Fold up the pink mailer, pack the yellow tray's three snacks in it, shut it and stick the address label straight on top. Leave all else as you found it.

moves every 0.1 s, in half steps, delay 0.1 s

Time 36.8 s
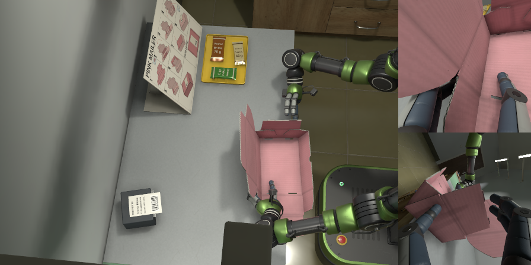C565 R562933459484495401477403509090t500447646i512554647m488554647e638889479 L525951402462541583590536523052t500573647i512499638m488507632e608884357

L513528493489492513500m500508493
Rt500501500 L518530487489480513500m500511490
Rt500500501 L520532483489472513500m500513487
L522534482491470513500m500513487
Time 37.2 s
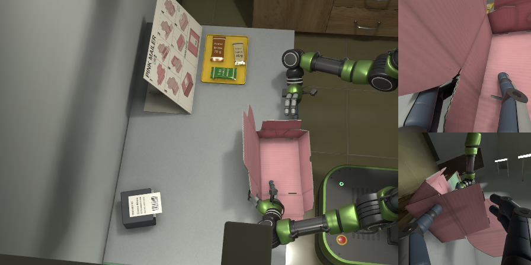C565 R562933459484495401477403509090t500447646i512554647m488554647e638889479 L525951401456542580588536530051t500573646i512500638m488511629e613886357

Rt500499500 L519534485491476513500m500513487
Rt500499500 Lm500511488
Rt500498500
Rt500498500
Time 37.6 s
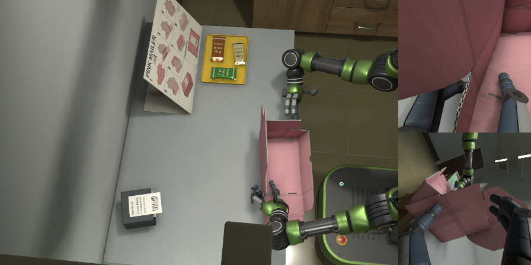C565 R562933459484495401477403509090t500447646i512554647m488554647e638889479 L526951399449541575585535539051t500575646i512500638m488513627e618888357

hold
Rt500497499
R497506497502502491500t500503500i500492500m500492500
R494516493505502478500i500490500m500490500 L516536498
R492526492507502463500t500505500i500495500m500495500
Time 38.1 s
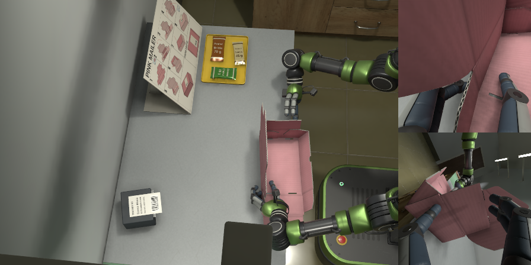C565 R561934459483496401473404508083t500448646i512548647m488549647e638889479 L526951399448541575585535539051t500575646i512500638m488513627e618888357

R491532490509500454500t500504500i500496500m500496500
R491532488513500453500t500504500
R492528485521502458500t500504500i500495500m500495500
R498520482529502466500t500510499i500490499m500490499
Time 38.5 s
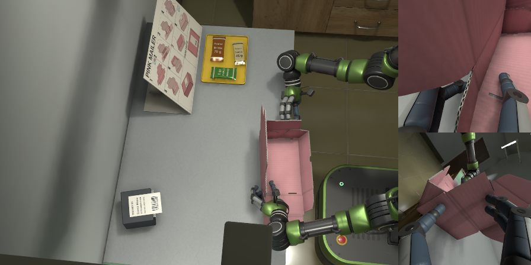C565 R560939458483507402451413502071t500456646i512545647m488545647e633888480 L526951399448541575585535539051t500575646i512500638m488513627e618888357

R502510481537502474500t500498500i500499500m500499500
R514502480543506481500i500502500m500503500
R527496483546512485500t500492500i500505500m500505500
R542494486542518488500t500494500i500504500
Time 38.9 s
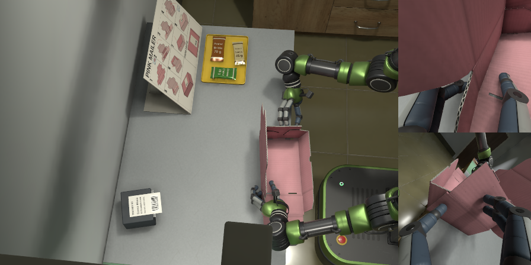C565 R561941456483531406440421485071t500455645i512544646m488543647e638889476 L526951399449541575585535539051t500575646i512500638m488513627e618888357

R550492488537522491500t500498500i500502500m500501500
R555496489521520493500t500501500
R552504485497516495500
R541508484472512496500i500497501
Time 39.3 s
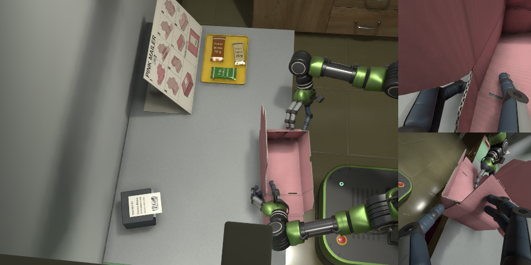C565 R569940455475544414434427482075t500454645i512548646m488544647e652891471 L526951399448541575585535539051t500575646i512500638m488513627e618888357

R522510482458512498500
R502508483458510496500i500495501
R484504485463510491500
R470500489474510486500i500495500
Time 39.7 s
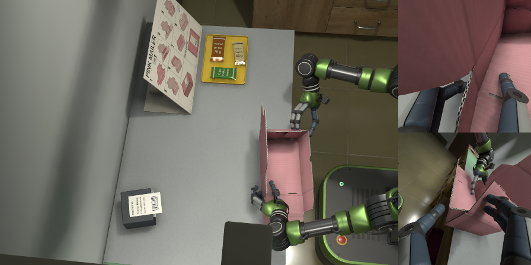C565 R571941452470524408432426503074t500454645i512545647m488545646e652891471 L526951399448541575585535539051t500575646i512500638m488513627e618888357

R461496491489512480500
R459494492507510480500
R465496490525506484500
R476498485539502490500
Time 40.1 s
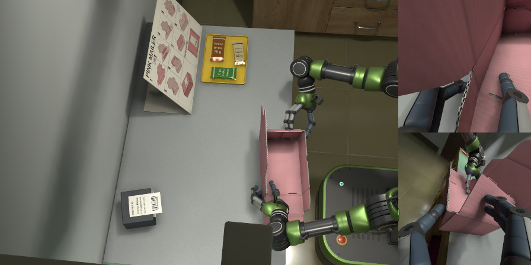C565 R566940452467526409426434508073t500454645i512543647m488545646e648891473 L526951399448541575585535539051t500575646i512500638m488513627e618888357

R486502483546498495500t500501500m500499500
R491504480549496500500t500502501
R493508481550494502500i500501500m500498501
R493508481550494504500t500503501i500502500
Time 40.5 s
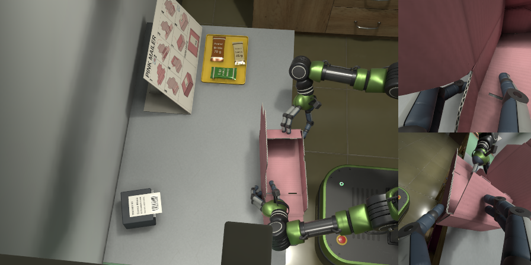C565 R565941450468546417424435493074t500453645i512542647m488545646e650891471 L526951399448541575585535539051t500575646i512500638m488513627e618888357

R495510481552492504500
R495512481551492500500t500501500i500499500m500498501
R496516483550492496500t500503500i500496500m500496500
R494520485550496494500t500505500i500494500m500494500
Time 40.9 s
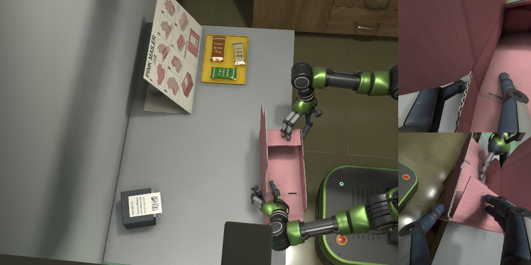C565 R564943447471569433425440470073t500454646i512542647m488546647e652891470 L526951399448541575585535540051t500575646i512500638m488513627e618888357

R493526487548498494500
R493526489540500496500t500505500i500496500m500494500
R494518493526500498500t500505499i500496499m500493499
Rt500503500i500498500m500495500
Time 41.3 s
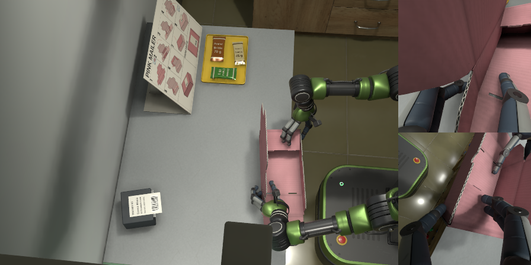C565 R564947446474583451424451458065t500458646i512537647m488543646e651891469 L526951399448541575585535540051t500575646i512500638m488513627e618888357

Rt500501500m500497500
Ri500502500
Rt500500499m500499500
R496504501502498501500t500499500
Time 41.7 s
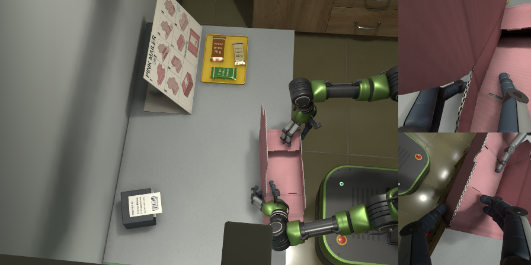C565 R564947446474584452424452457065t500457645i512537647m488542646e650891469 L526951399448541575585535540051t500575646i512500638m488513627e618888357

R501504504505486505500
R508504508510474508500i500501500
R514504513515462511500m500499500
R516504515517458510500
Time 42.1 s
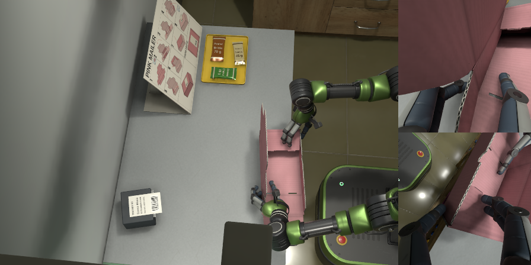C565 R565948446476585452429451449068t500456645i512538646m488544646e651891469 L526951399448541575585535540051t500575646i512500638m488513627e618888357

R518504514517458510500 L514536499485500514500
R515504513515458511500
R509506512513460509500t500498500i500506500m500500501
R497504511510462508500
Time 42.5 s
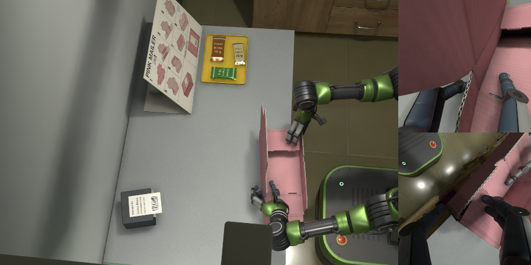C565 R568948449482588455449453428069t500456646i512539646m488546646e654891469 L526951399448541575585535539051t500575646i512500638m488514627e618888357

R485504508505472503500m500498500
hold
R490502500500494500500m500496500
hold
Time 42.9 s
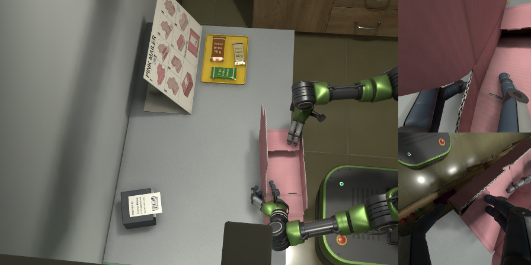C565 R566948450486588455459453422073t500454646i512544646m488546646e652891469 L526951399448541575585535539051t500575646i512500638m488514627e618888357

hold
R504502501m500497500
R507502502502502500500m500496500
R492504502500498498500
R476504502497496495500
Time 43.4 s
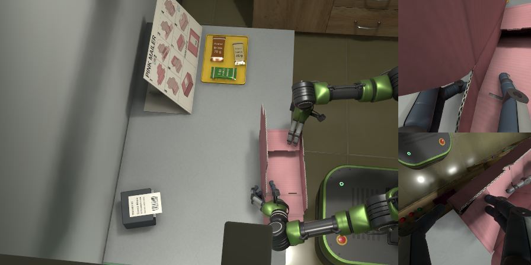C565 R567948450486588455459453422073t500454646i512544646m488546646e653891469 L526951399448541575585535539051t500575646i512500638m488514627e618888357

R459504500491500490500
R450504498488508484500m500495501
R445504495487514481500
R449502494487516481500
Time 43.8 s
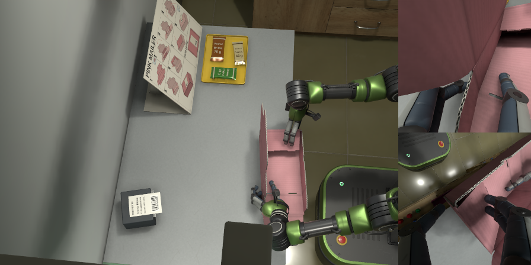C565 R562949450490587451457452424073t500454646i512544646m488545646e646891469 L526951399448541575585535539051t500575646i512500638m488514627e618888357

R462502497490512486500
hold
hold
Rm500497500
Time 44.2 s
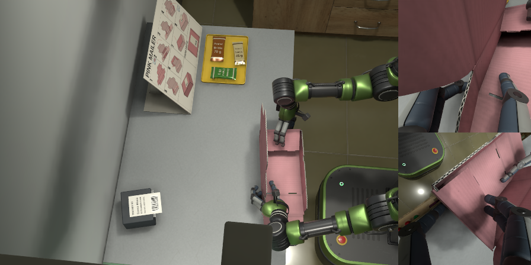C565 R556949450494584446448451430072t500454646i512544646m488544647e636889469 L526951399448541575585535539051t500575646i512500638m488514627e618888357

hold
hold
R502506500508494500500t500505500i500495500m500500499
R504510499515488502500
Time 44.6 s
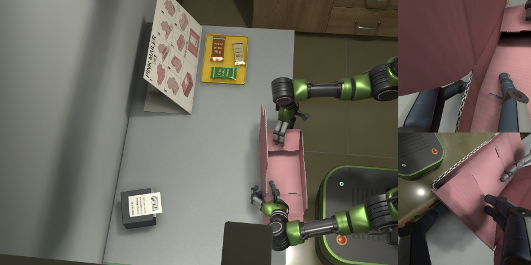C565 R556949450494584447448452430071t500455646i512543646m488544647e636889469 L526951399448541575585535539051t500575646i512500638m488514627e618888357

R508512498521482503500t500505500i500495500
R509512496523480503500t500505500i500495500m500499500
R509512496523478503500t500505500i500495500m500499501
R509512496523478503500t500505500i500495500
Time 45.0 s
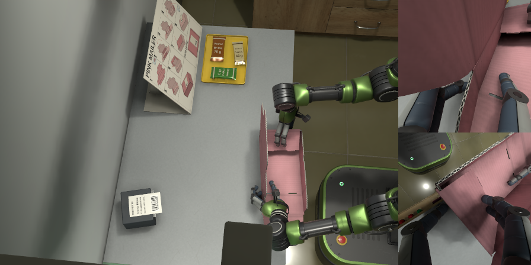C565 R557951450497590456456459420064t500462646i512538646m488547646e636889468 L526951399448541575585535539051t500575646i512500638m488514627e618888357

R508512498523478503500t500505500i500501500
R508510500523478503500t500505500i500501500m500499500
R508510500523478503500t500505500
R508510500524476504500t500505500
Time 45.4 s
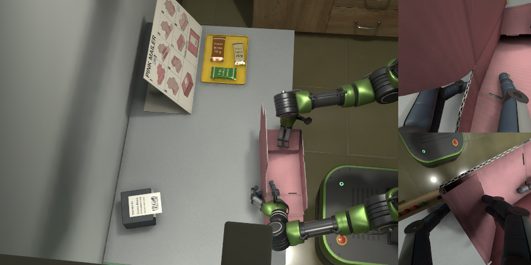C565 R558952450500595467467469411059t500467646i512540646m488548646e637889466 L526951399448541575585535539051t500575646i512500638m488514627e618888357

R506510501524476504500t500505500i500499500m500499500
R507510502524478504500t500505500i500499500
R507510502523478503500t500505500i500499500
R505510503523478503500t500505500i500499500
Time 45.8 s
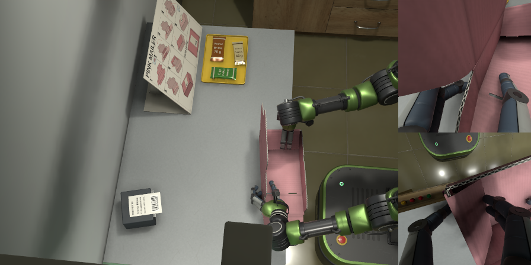C565 R559953450501598478478479405054t500473646i512541646m488547646e638889465 L526951399448541575585535539051t500575646i512500638m488514627e618888357

R505510503523478503500t500505500i500499500
R503508503524478504500t500505500i500499500
R505508503524478504500t500505500
R505506503522480505500t500505500i500499500
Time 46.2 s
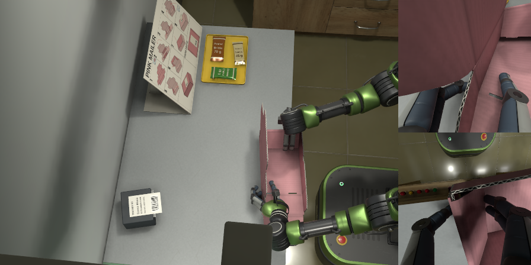C565 R560955451501600493492493401048t500479646i512542646m488547646e639889464 L526951399448541575585535539051t500575646i512500638m488514627e618888357

R502502501517486502500t500505500i500499500
R500496502t500501499m500499500
R500494502t500510496i500489500m500490500
R500492502t500519491i500480498m500481499
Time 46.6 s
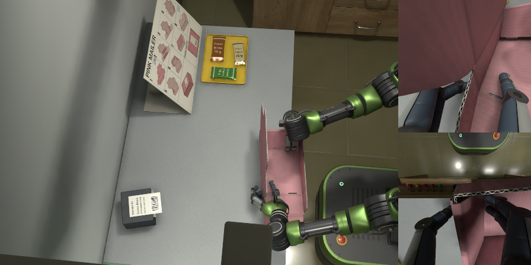C565 R560955452500600500498500400044t500483645i512543646m488545646e640890464 L526951399448541575585535539051t500575646i512500638m488514627e618888357

R499492504t500525487i500473496m500476497
R499490504i500479496m500483497
R496488501t500526487i500482496m500484496
R498486500
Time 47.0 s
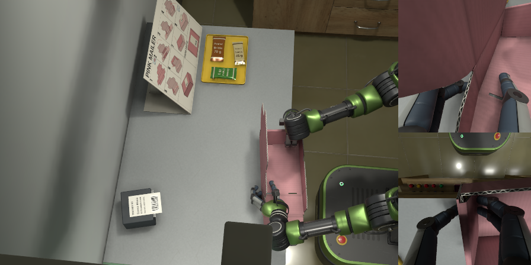C565 R561954453501600500498500400021t500491642i512529645m488529645e640890464 L526951399449541575585535539051t500575646i512500638m488514627e618888357

R496486501i500483496
R496486501t500523488m500486497
Rt500523488i500482495m500486496
Rt500523488i500483495m500487496
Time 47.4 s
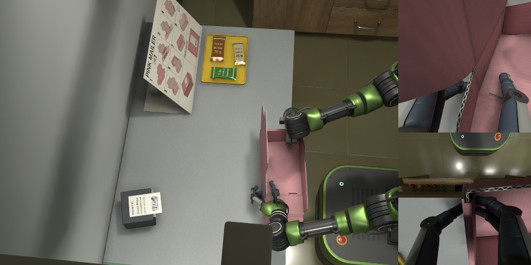C565 R561953454501600500498501400011t500496642i512524645m488524645e641890464 L526951399449541576585534539051t500575646i512500638m488514627e618888357

Rt500523488i500484495m500487496
Rt500523488i500486496 L515536501
Rt500523487
Rt500524486i500487496m500491498
hold
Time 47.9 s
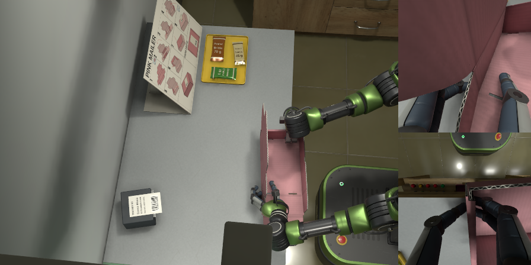C565 R561953455501600501498501400004t500498644i512519645m488519644e641890464 L526951399449541576585535539051t500575646i512500638m488514627e618888357

Ri500486495
R494496491
R494502491
R494506491
R494510491
R494514491
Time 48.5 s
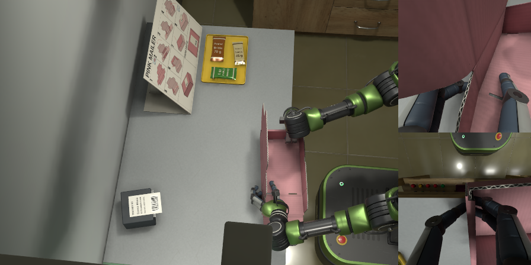C565 R561954455501600501498501400004t500498644i512519645m488519644e641890464 L526951399449541575585535539051t500575646i512500638m488514627e618888357

R494520491
R496524491t500524484i500485494m500490496
R496530491
R496532491 L515538501
